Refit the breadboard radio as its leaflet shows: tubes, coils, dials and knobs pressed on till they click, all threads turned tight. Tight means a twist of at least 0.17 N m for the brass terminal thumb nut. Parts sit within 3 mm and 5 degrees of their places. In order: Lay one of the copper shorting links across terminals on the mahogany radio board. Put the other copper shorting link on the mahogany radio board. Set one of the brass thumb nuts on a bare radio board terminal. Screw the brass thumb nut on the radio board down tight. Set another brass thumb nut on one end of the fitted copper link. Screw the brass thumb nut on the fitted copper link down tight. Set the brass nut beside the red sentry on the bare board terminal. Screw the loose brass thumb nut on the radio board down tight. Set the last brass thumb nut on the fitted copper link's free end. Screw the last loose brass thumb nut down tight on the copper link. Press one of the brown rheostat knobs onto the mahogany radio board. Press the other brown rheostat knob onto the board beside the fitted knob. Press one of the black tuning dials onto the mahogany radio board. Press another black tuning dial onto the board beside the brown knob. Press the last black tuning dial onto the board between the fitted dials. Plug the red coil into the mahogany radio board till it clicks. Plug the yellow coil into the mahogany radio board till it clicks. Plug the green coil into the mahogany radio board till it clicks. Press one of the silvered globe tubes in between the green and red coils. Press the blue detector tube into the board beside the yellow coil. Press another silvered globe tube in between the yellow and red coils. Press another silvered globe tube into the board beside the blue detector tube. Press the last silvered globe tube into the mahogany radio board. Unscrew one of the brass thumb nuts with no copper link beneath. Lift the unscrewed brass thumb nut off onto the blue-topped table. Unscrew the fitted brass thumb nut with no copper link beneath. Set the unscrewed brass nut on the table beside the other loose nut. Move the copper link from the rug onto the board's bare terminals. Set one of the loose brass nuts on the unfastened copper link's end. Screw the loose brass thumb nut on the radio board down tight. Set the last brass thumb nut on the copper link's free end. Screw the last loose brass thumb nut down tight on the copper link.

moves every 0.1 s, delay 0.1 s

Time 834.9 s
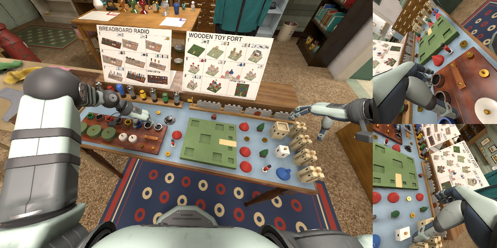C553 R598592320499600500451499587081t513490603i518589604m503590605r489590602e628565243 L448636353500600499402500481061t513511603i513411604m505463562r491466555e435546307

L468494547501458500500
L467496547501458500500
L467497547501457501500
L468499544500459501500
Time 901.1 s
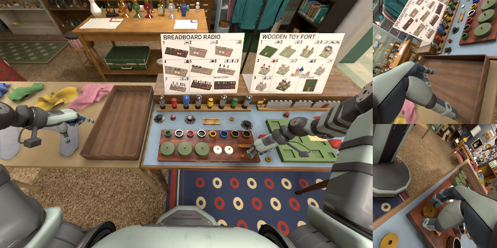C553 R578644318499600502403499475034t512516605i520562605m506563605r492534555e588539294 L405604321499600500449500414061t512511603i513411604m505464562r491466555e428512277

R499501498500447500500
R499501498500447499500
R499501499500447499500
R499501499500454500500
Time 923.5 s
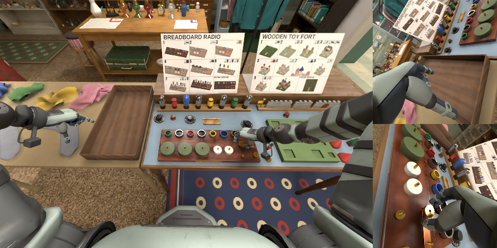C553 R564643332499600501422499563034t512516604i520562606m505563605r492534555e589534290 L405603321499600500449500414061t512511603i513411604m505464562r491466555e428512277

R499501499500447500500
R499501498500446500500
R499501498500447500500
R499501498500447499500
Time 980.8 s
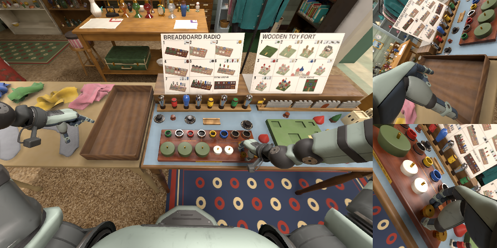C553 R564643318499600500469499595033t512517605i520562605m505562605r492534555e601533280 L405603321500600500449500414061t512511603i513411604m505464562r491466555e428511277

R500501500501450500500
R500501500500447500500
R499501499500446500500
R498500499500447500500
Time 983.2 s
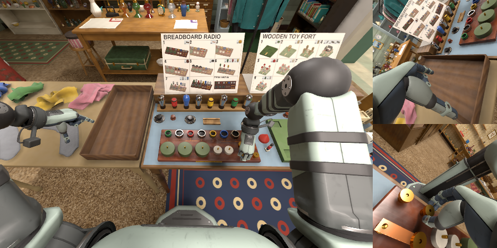C553 R564644318499600500477500403020t512522605i520555606m505554605r492534555e558539304 L405603321500600500449500414061t512511603i513411604m505464562r491466555e428511277

R501501500500522500500t502519494i499491498m500493498r500500497
R501501500500542500500i498490497
R501500500501552501500r500500498
R501501499501554501500m499493497r500500498
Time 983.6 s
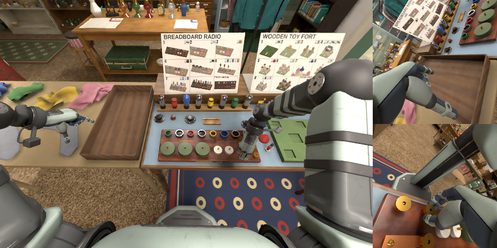C553 R564643318499600501433500426017t512524604i520555605m505554605r492534552e576538299 L405603321500600500449500414061t512511603i513411604m505464562r491466555e428511277

R501501500500554500500r500500498
R501500500499554500500e550497467
R501500500500554500500r500500498
R501501500500553500500
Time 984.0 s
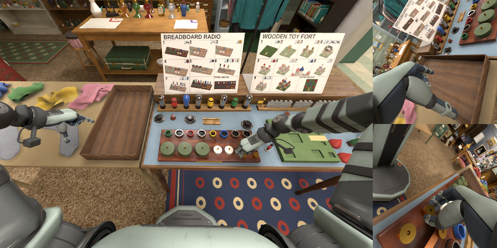C553 R564643319499600500401499486017t512524604i520555605m505553605r492534550e593537290 L405603321500600500449500414061t512511603i513411604m505464562r491466555e428511277

R501501500500554500500
R501501500500554500500r500501498
R501501500500554500500
R501500500500553499500
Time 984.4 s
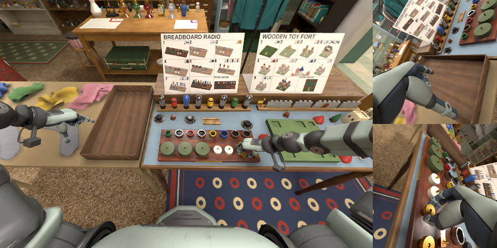C553 R564643319498600500420498560017t512524604i520555605m505553604r492535548e605536278 L405603321499600500449500414061t512511603i513411604m505464562r491466555e428511277

R501500500501549499500
R501501499501546499500r499501500
R501501499500540500500
R501501499500534500500
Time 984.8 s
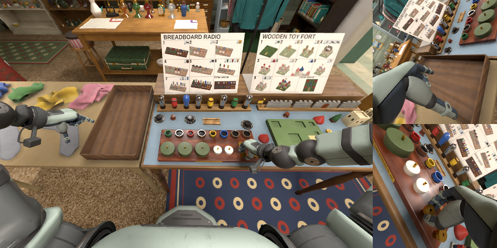C553 R564643318498600501478499598017t512524604i520555605m505553604r491535547e604535278 L405603321499600500449500414061t512511603i513411604m505464562r491466555e428511277

R501501499500529500500
R501501499500527500500
R501501499500528500500
R501501499500528500500
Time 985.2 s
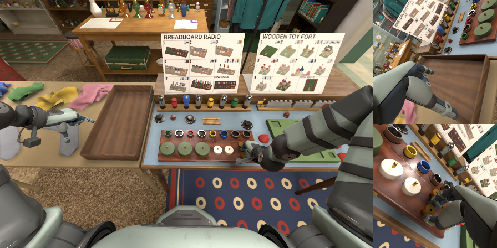C553 R564643318498600500519500598017t512524604i520555605m505553604r491536547e583529291 L405603321499600500449500414061t512511603i513411604m505464562r491466555e428511277

R501501499500529500500
R501500500500529500500
R501501499500535500500
R501501499500546500500
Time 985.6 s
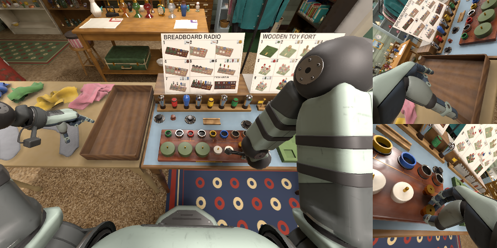C553 R564644317498600500557501582017t512524604i520554605m505553604r491536547e555529298 L405603321499600500449500414061t512511603i513411604m505464562r491466555e429511277

R501501499500553499500
R500501499500555499500e490507503
R501501499500554500500
R501501499500554501500
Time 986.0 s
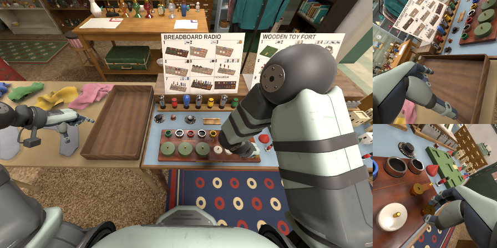C553 R564644318499600500599501511017t512524604i520554605m504553604r491536547e543532299 L405603321500600500449500414061t512511603i513411604m505464562r491466555e429511277

R500500499500554500500
R500501499500554500500
R500501499500555501500
R500501499500554501500
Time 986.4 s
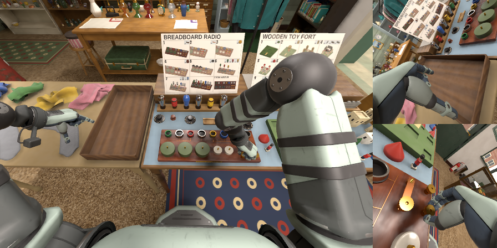C553 R564644318499600501583501445017t511524604i520554605m504553604r491536547e549536302 L405603321500600500449500414061t512511603i513411604m505464562r491466555e428511277

R500501500499553501500
R500501500499553501500
R500500500500540500500
R501500499500519500500
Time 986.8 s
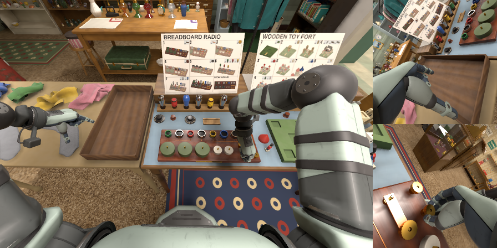C553 R564644318499600501521501402017t511524604i520554605m504553605r491536547e565543305 L405603321500600500449500414061t512511603i513411604m505464562r491466555e428511277

hold
hold
R500501499500500500500t503516495
R500501499500499500500t501508498i499495499m500497499
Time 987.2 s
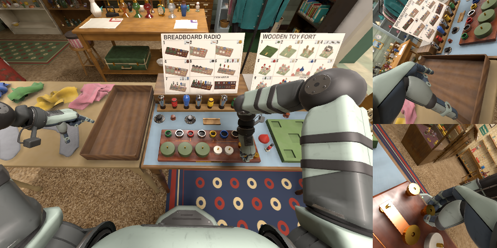C553 R564644318499600501513501401017t511524604i520554605m504553605r491536547e570544304 L405603321500600500449500414061t512511603i513411604m505464562r491466555e428511277

R500500499500497500500t499500500i500501500m500500501
R500500499500494500500t500499500m500501500
R500501499501488500500i500501500
R500501499501471500500t500500499m500501500
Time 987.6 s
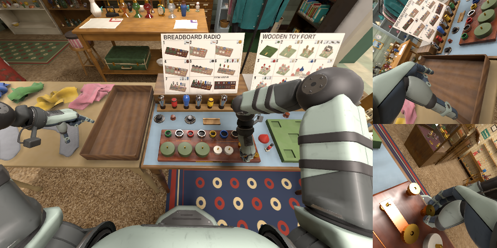C553 R564644318499600500519501402020t511522604i520556605m504555605r491536547e568544304 L405603321499600500449500414061t512511603i513411604m505464562r491466555e428511277

R500501498500456500500t500499500i500501500m500502500
R500500498500449499500t500495500i500505500m500506500r500500501
R501500499500447499500i500506500m500506500r500499504
R501500499500446500500t501496500i500504500m501505500
